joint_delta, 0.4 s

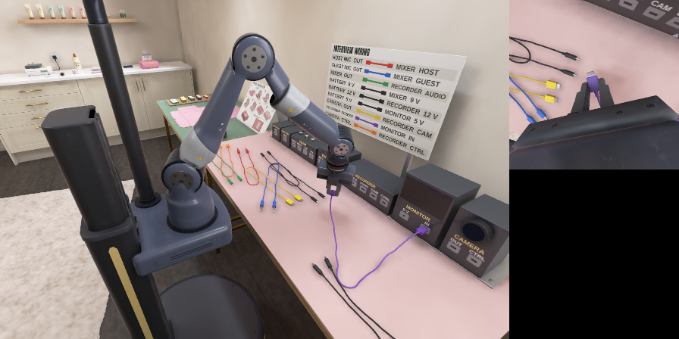R joints 23 39 89 19 46 -73, 524 -137 909, 21 17 -96, 61 -79 0, 19. Torso joints 495. Base. Camera -42 -670 1429, 38 77 -51, 89 -45 -1

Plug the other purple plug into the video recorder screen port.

R466531481504379782481 B500500500
